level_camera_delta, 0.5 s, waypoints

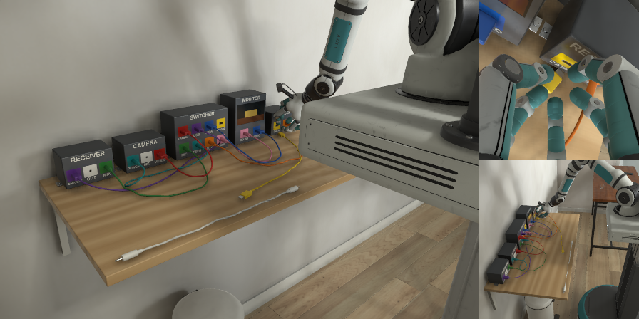R 164 360 1232, -40 68 61, 91 19 38, 28, tips 0 -22 145, 24 -6 145, 10 18 147, -17 15 149, -19 -6 147. Base. Camera 1336, 0 38 93, 100 -1 0

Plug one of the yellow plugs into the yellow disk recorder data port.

R500508494503522525499t500501501i497500501m501499500r503502499l500500500 B500500500
